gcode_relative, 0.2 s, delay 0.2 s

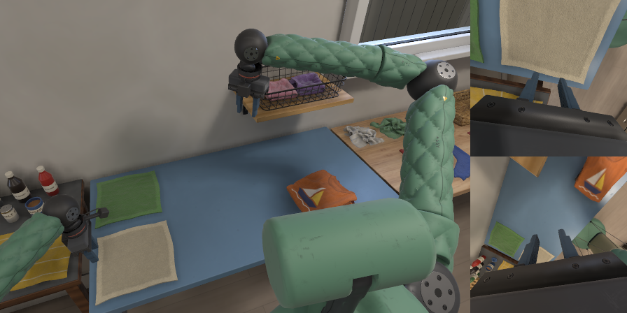R 676 -132 1215, 11 -1 -99, -73 -68 -7, 39. L 606 421 879, 0 -11 -99, -100 5 0, 39. Base. Camera -73 221 1714, 71 -29 -64, -39 -92 -1

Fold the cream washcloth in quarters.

T1 G91 G1 X-15.1 Y32.0 Z-33.4 A0.2 B0.3 C-4.4 S39.2
T2 G91 G1 X-7.7 Y1.0 Z-1.4 A0.4 B0.0 C0.0 S39.1
